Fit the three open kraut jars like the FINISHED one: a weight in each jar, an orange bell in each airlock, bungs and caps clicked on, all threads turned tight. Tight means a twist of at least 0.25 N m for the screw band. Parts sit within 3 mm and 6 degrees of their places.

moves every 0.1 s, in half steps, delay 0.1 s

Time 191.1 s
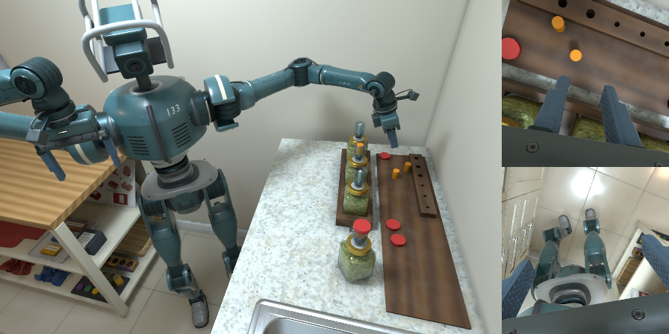C538 R397594380501600499404500471110e323555390 L601649456530595495483500401034e533601513

L543580509501498509500
L529580507502498506500
L515568504
L506550501
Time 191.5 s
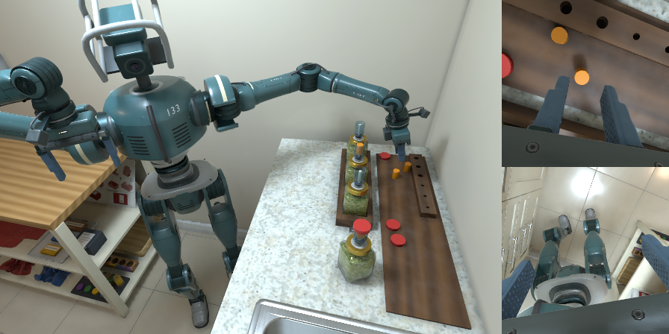C538 R397594380501600499404500471110e323555390 L612668458522598497485500401034e538603503

L500526500
hold
L500500500
hold
L500504500500500500495
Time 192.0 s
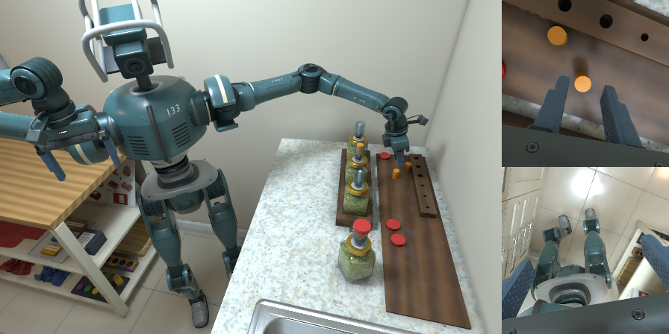C538 R397594380501600500404500471110e323555390 L612673459522598497485500401034e539603501

L500524500
L500544500
L500548500
L500538500
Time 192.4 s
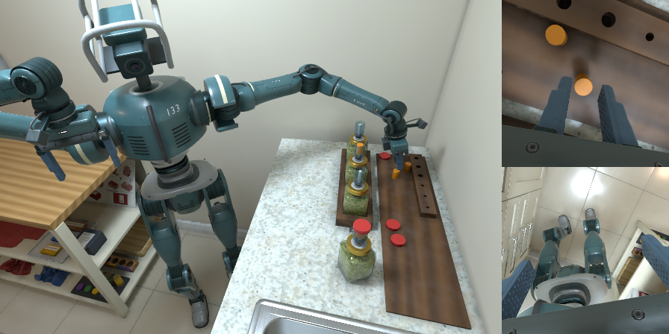C538 R397594380501600500404500471110e323555390 L612676459522597497485500401029e539603500

L500520500
L500506500
hold
L498500501500500500481
